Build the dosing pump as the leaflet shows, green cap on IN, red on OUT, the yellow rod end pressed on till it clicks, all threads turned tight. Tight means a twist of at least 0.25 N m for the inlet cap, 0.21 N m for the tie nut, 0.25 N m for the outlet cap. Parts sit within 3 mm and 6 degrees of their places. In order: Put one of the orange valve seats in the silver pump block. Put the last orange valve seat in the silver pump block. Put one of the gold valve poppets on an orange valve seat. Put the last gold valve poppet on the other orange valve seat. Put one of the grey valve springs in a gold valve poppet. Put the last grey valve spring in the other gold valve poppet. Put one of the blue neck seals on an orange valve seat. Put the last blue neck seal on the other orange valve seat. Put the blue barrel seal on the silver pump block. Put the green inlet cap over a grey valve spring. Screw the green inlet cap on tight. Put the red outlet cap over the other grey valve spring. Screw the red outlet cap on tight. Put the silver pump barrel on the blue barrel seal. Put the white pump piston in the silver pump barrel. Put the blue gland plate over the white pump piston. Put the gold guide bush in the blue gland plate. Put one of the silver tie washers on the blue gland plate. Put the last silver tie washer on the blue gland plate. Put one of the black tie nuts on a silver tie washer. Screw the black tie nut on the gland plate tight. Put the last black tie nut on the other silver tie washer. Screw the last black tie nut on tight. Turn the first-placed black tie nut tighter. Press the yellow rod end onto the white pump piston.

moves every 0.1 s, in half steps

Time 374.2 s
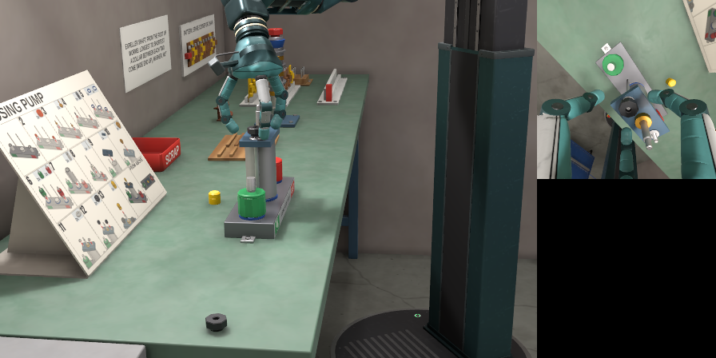C517 R494574574501600500474500597073t500455652i538522652m461523652e538512635

R501498503
R504498506500500500500
hold
R504500491
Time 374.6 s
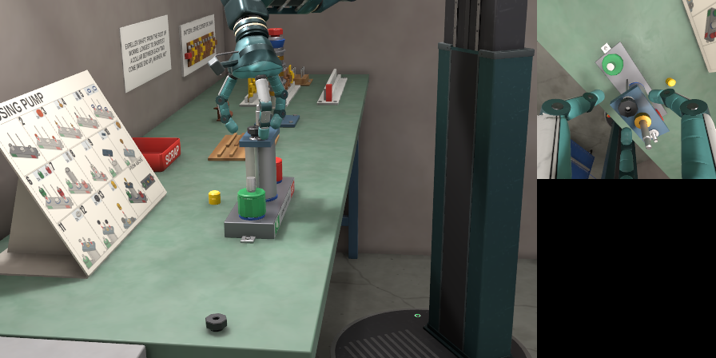C517 R494574574501600500474500597074t500455652i539523652m461523652e538512635

R520502461
R538502444
R546500482
R540496533
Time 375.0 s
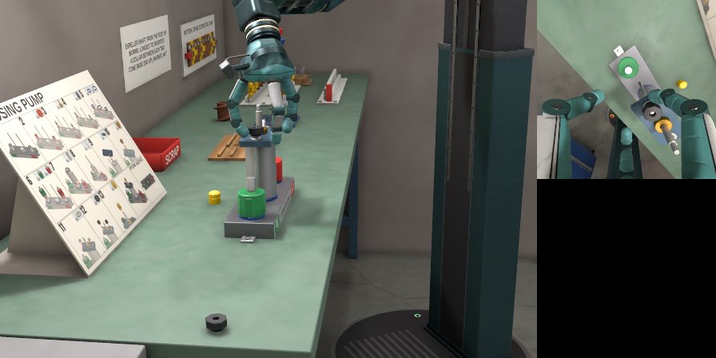C517 R500574567501600500474500597074t500455652i539523652m461523652e541513632

R521496565
R500498569
R465498527i488493499
R445502476i495497500
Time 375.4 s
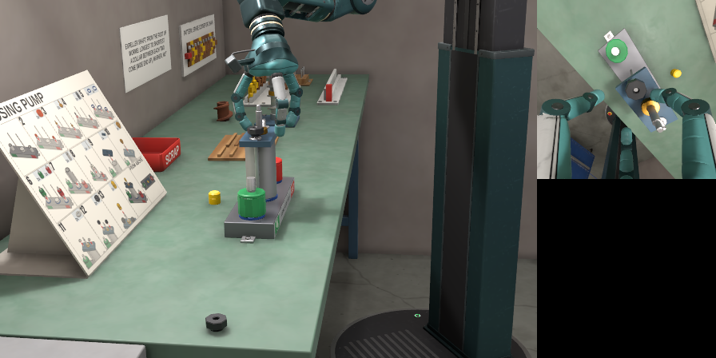C517 R499573577501600500474501597074t500455652i540523652m461523652e543518639

R478504437i499499500
R522506434
R543502478
R540496533
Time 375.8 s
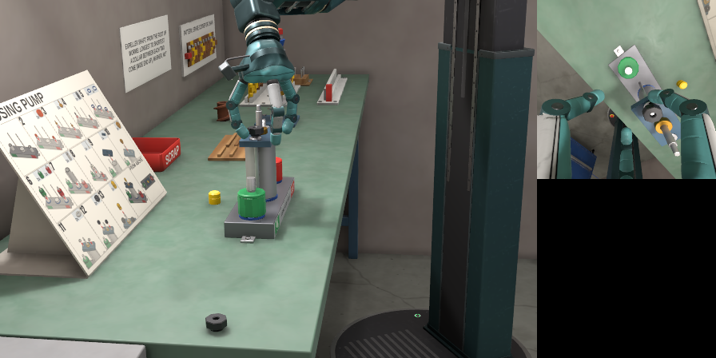C517 R500574567501600501474500597073t500455652i538522652m461523652e541512632

R523492567
R501496572
R465498527i489493499
R446504474i495497500
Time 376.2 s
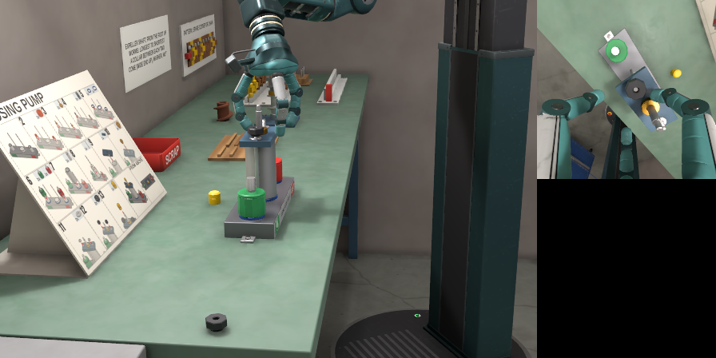C517 R499573577501600500474501597074t500455652i540523652m461523652e543518638

R479504435i499499500
R522504434
R542502480i501501500
R540496535
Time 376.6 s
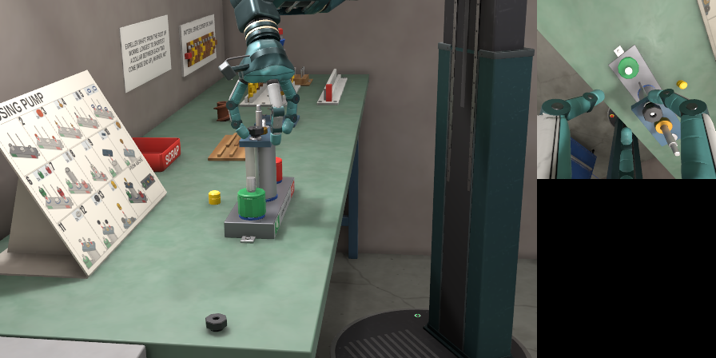C517 R500574567501600501474500597073t500455652i538522652m461523652e541512632

R523492567
R502496570
R466498525i489493499
R444504473i495497500
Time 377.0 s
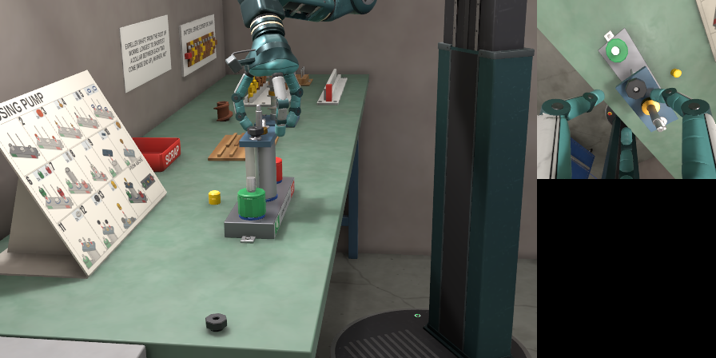C517 R500573577501600500474501597075t500455652i540523652m461523652e543518639

R476504436i499499500
R522504434
R544502481
R542496536
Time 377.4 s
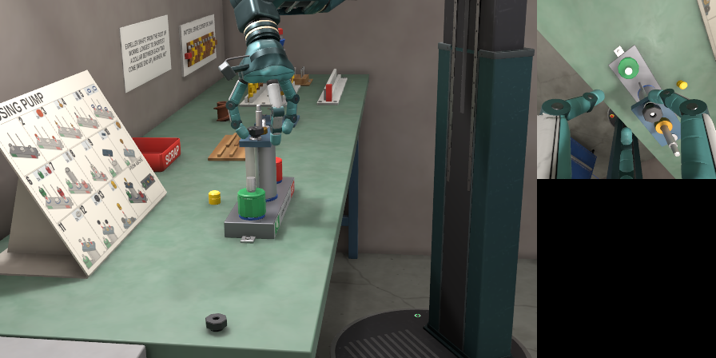C517 R500574567501600501474500597073t500455652i539522652m461523652e541512632

R523492567
R502496570
R466498525i488493499
R444504473i495497499
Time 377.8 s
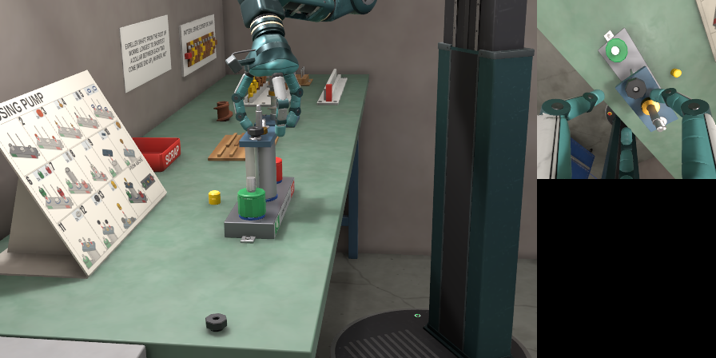C517 R500573577501600500474501597074t500455652i540523652m461523652e543518639

R477504435i499499500
R522504434
R544502481
R542496536
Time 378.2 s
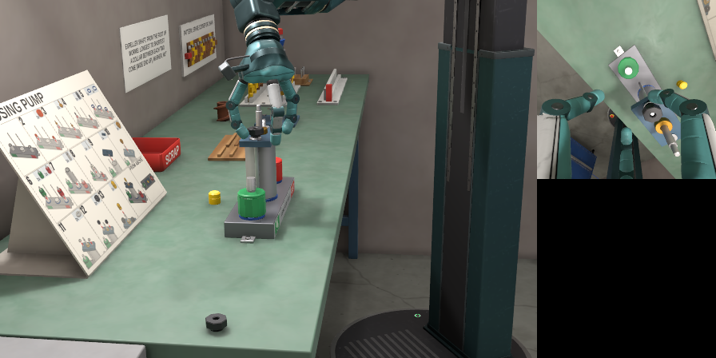C517 R500575567501600501474500597073t500455652i538522652m461523652e541513632

R523492567
R502496570
R466498525i489493499
R444504473i495497499
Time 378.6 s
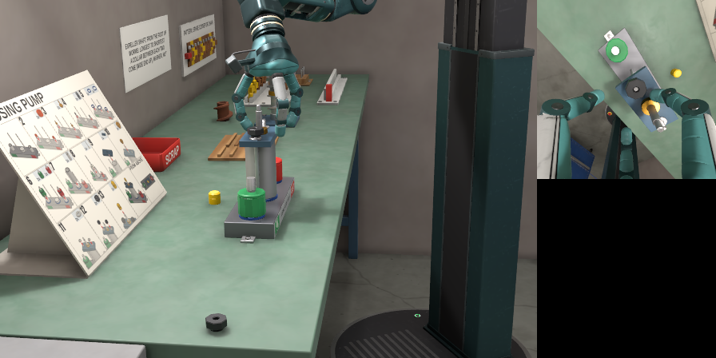C517 R500574577501600500474501597074t500455652i540523652m461523652e543518639

R477506435i499500500
R522506434
R544500481
R542494536
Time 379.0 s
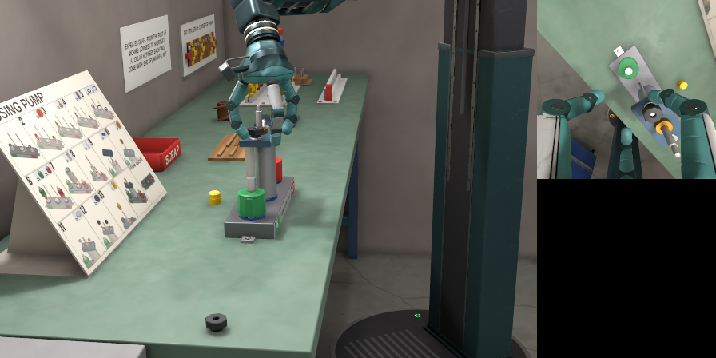C517 R500575567501600501474500597073t500455652i539522652m461523652e541512632

R523492567
R501496572
R466498525i488493499
R439504480i495497499
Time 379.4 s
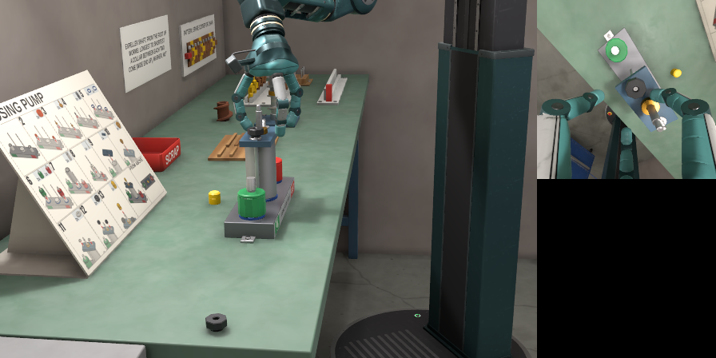C517 R500574577501600500474501597074t500455652i540523652m461523652e543518639

R455506471i499499500
R484506487
hold
hold
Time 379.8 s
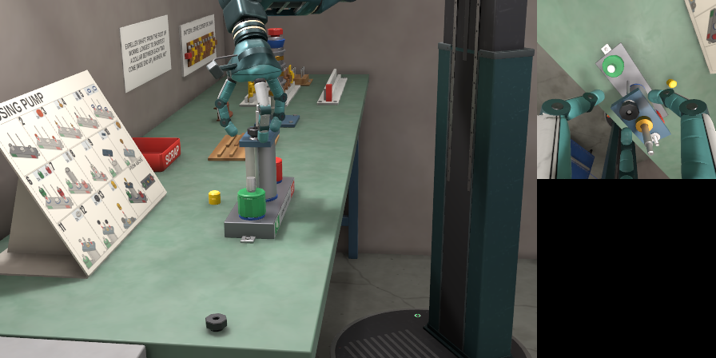C517 R494575573501600501474500597073t500455652i538522652m461523652e538512635

R502496505i501500500
hold
R498500499
hold
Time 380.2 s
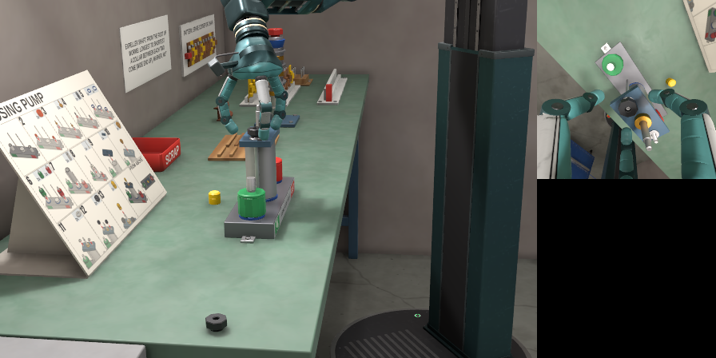C517 R494574574501600500474500597074t500455652i539522652m461523652e538512635

R500500500
hold
hold
R504498495
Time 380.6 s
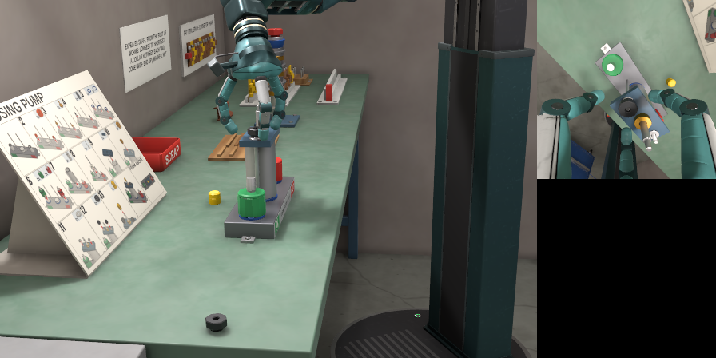C517 R494574574501600500474500597074t500455652i539523652m461523652e538512635

R520500465
R538500444
R544500477
R540500529
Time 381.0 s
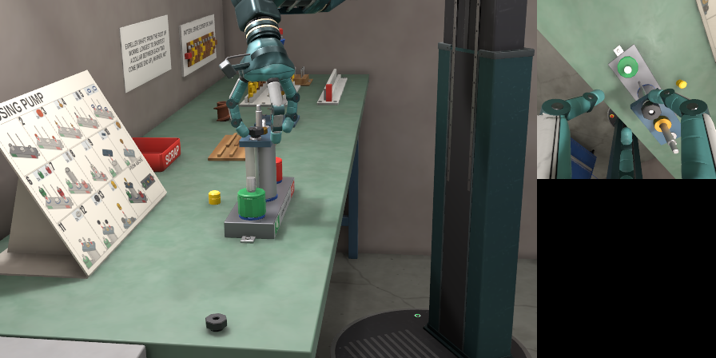C517 R500574567501600500474500597074t500455652i539523652m461523652e541512632

R523496561
R505496573
R472498532i488493499
R445504480
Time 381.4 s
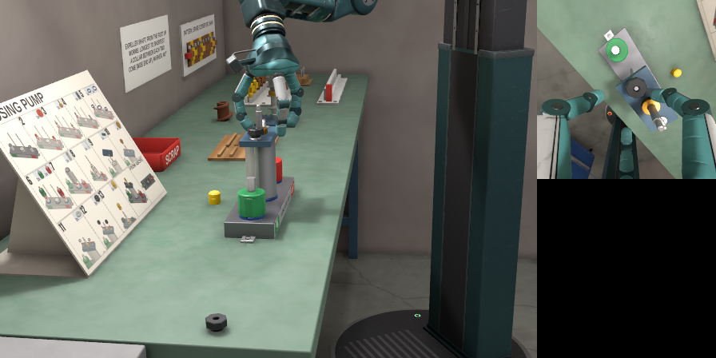C517 R500573578501600500474500597075t500455652i540523652m461523652e544518639

R473506439i499499500
R518506429
R542502471
R541496532
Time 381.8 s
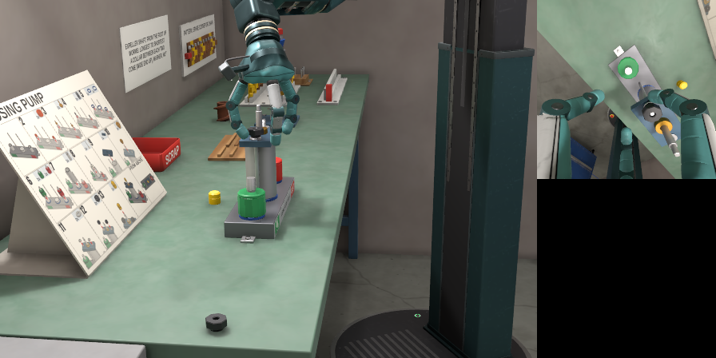C517 R500575567501600501474500597073t500455652i539522652m461523652e541512632

R525492566
R504492575
R470496531i488493499
R444506478
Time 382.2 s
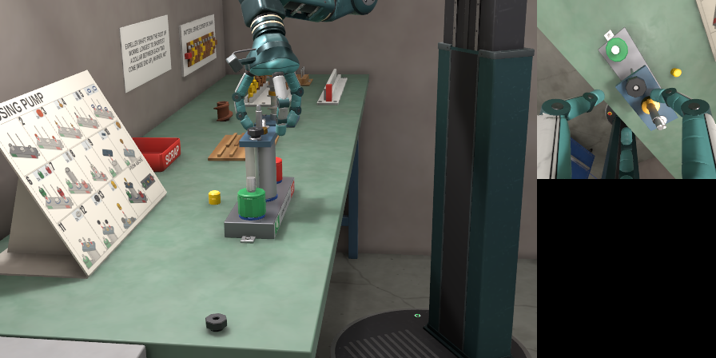C517 R500573578501600500474501597075t500455652i540523652m461523652e543518639

R471506437i499499500
R518504429
R543502474
R543496532
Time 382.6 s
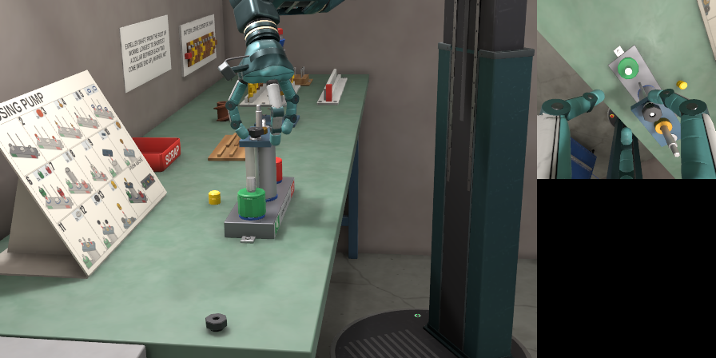C517 R500575566501600501474500597073t500455652i538522652m461523652e541512632

R525492566
R504494575
R470496531i488493499
R444504478
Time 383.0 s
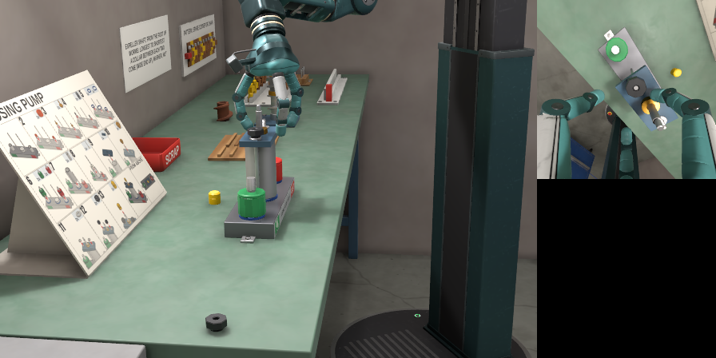C517 R500573578501600500474501597074t500455652i540523652m461523652e543518639

R473506438i499499500
R519506430
R543502474
R541496532
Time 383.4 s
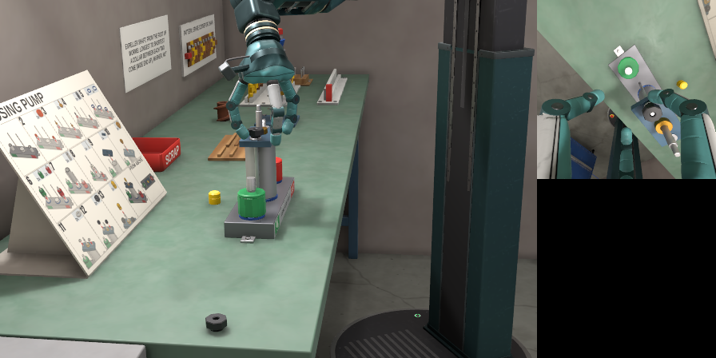C517 R500575567501600501474500597073t500455652i538522652m461523652e541512632

R525492566
R504492575
R470496531i488493499
R444504478i495497499
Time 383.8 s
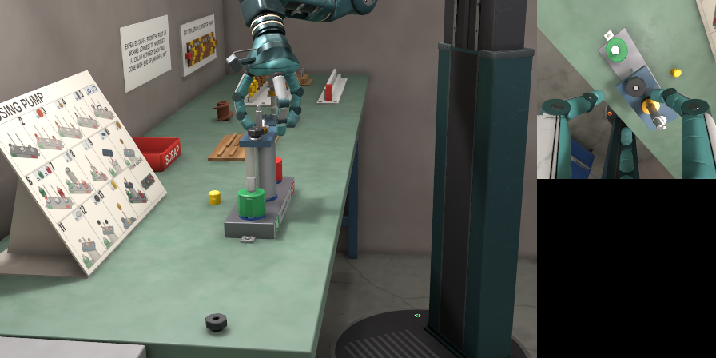C517 R500573578501600500474501597074t500455652i540523652m461523652e543518639

R473506438i499499500
R518506429
R543502474
R543496532
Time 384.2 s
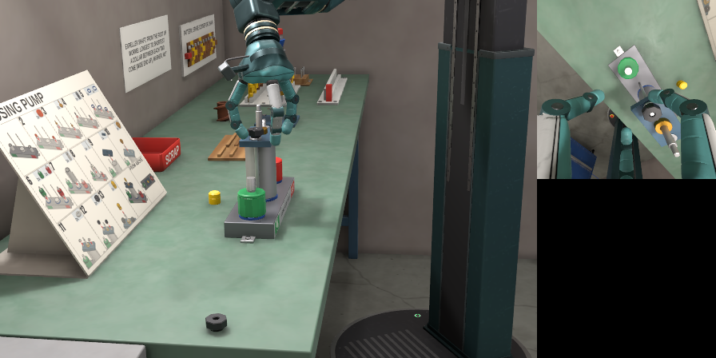C517 R500575567501600501474500597074t500455652i539522652m461523652e541512632

R525492566
R505494573
R470496531i488493499
R444504478i495497499
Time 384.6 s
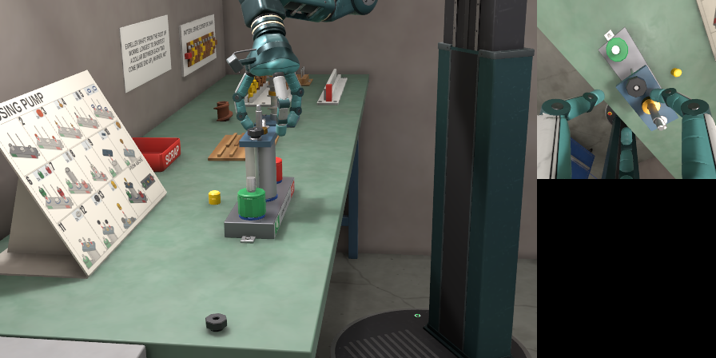C517 R500573578501600500474501597074t500455652i540523653m461523652e543518639

R471506437i499499500
R519506432
R542502476
R543496532
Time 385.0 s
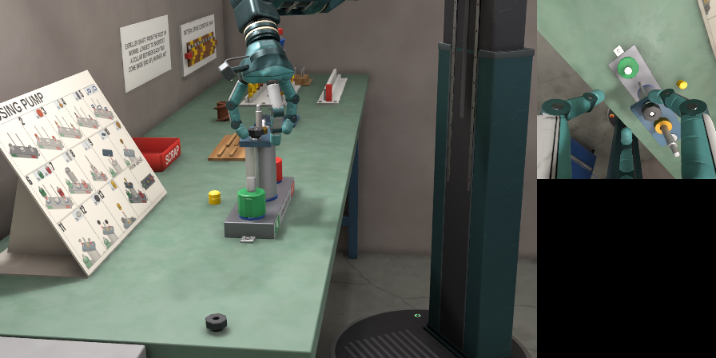C517 R500575567501600501474500597073t500455652i539522652m461523652e541512632

R525492566
R506494571
R469496529i488493499
R440504482i495497499
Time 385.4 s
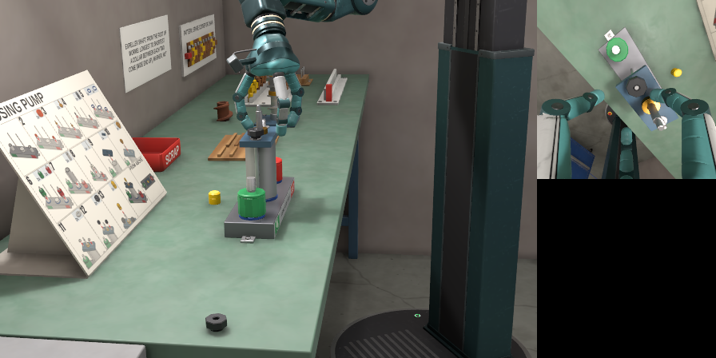C517 R500573578501600500474501597074t500455652i540523653m461523652e543518639

R451506472i499499500
hold
Ri501501500
hold
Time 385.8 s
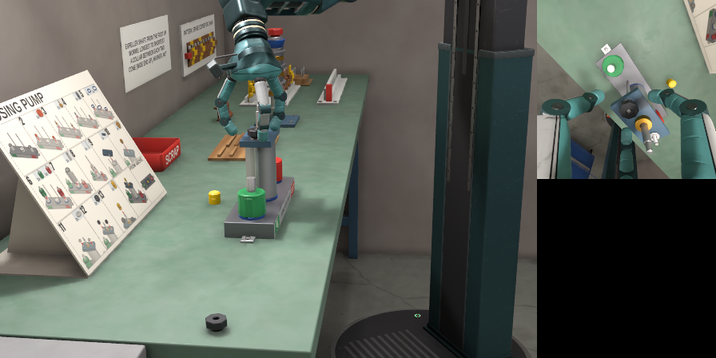C517 R494575573501600500474500597073t500455652i539522652m461523652e538512635

hold
hold
R499494497
R499488497
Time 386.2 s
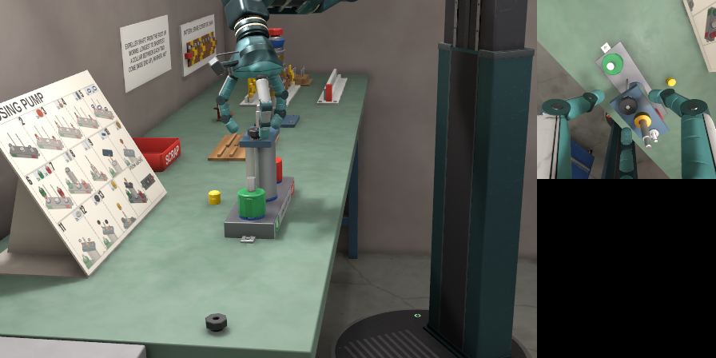C517 R494573574501600500474500597074t500455652i539523652m461523652e538513635

hold
hold
hold
R500498500
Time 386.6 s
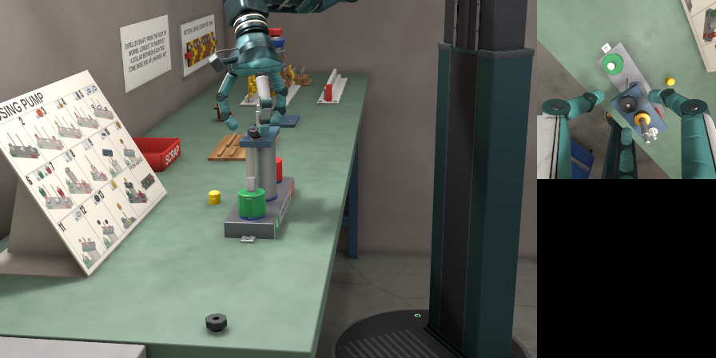C517 R494572574501600500474500597074t500455652i539523652m461523652e538513635

hold
hold
R499500497
R499500497
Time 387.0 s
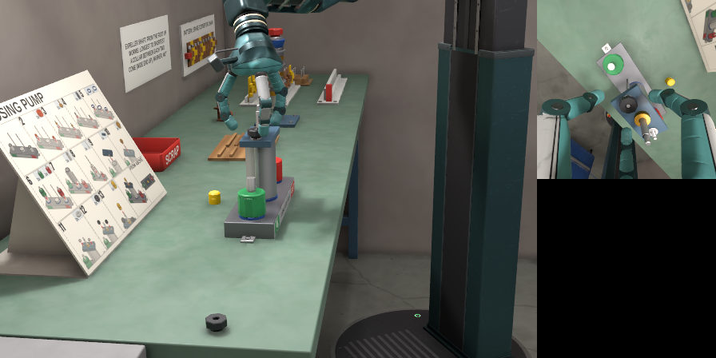C517 R494572574501600500474500597074t500455652i539523652m461523652e538512635

hold
hold
R500482500500502500500t500503500i498499500m502499500
R501462503499506502500t500508500i493496500m507496500
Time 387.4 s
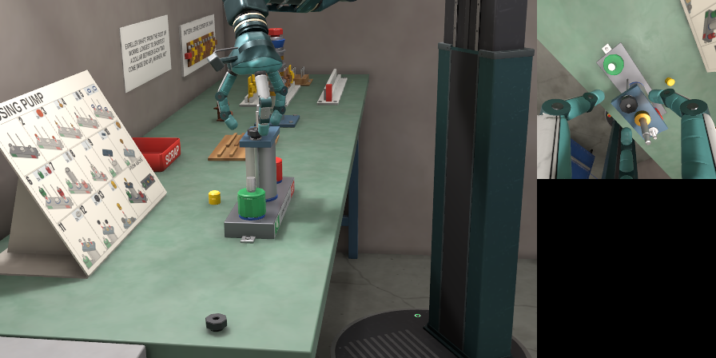C517 R494571574501600500475500597073t500455652i539522652m461523652e538512635

R505448515501514503500t500512500i490494500m510494500
R508444533501518503500t500512500i490494500m510494500
R514456557499522502500t500501500i499499500m501499500
R519474577500524500500t500504499i494497499m506497499
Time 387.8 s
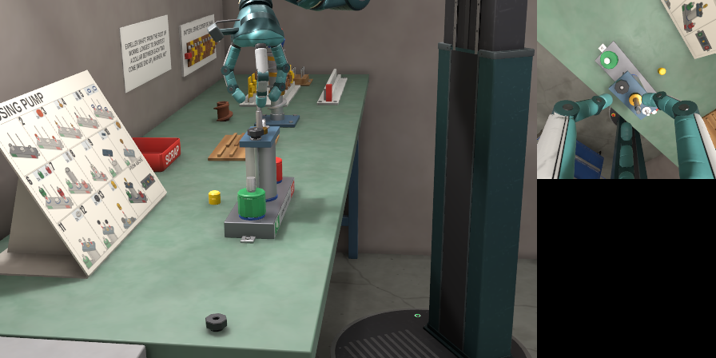C517 R495560580498600500487500599050t500467652i529517652m470517652e542518640

R522494591500526500500t500502500i498499500m502499500
R521510599500528500500t500505500i496498500m504498500
R520522601501530498500t500501500
R516530599501530498500t500505499i492496498m508496498
